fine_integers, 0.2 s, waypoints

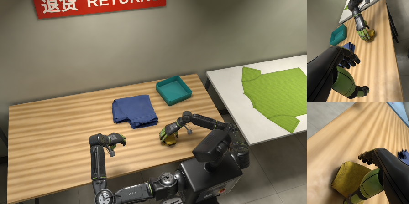R 458 -20 47, 0 0 -100, 6 100 0, 96, tips 15 -12 123, 21 106 124, 4 106 125, -13 107 122, -28 104 102. L 385 374 262, 3 -8 -100, -34 93 -9, 59, tips 15 -10 125, 21 -84 125, 4 -84 125, -13 -85 121, -28 -87 110. Base. Camera -410 591 1673, 57 -30 -77, -38 -92 8
45811,-2017,4690,930,31365,-1,9600,1455,-1171,12310,2117,10575,12421,363,10596,12534,-1266,10698,12163,-2769,10387,10245,38459,37443,26190,-5483,30736,-1319,5940,1484,-971,12465,2128,-8397,12548,402,-8424,12542,-1266,-8494,12135,-2773,-8673,10966,0,0,0

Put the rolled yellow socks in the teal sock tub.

45789,-2094,3487,929,31363,2,9600,1462,-1169,12312,2111,10597,12418,371,10573,12528,-1257,10627,12166,-2770,10466,10221,38468,37426,26191,-5509,30726,-1326,5948,1463,-949,12463,2123,-8344,12548,407,-8365,12545,-1262,-8512,12136,-2769,-8620,10967,0,0,0
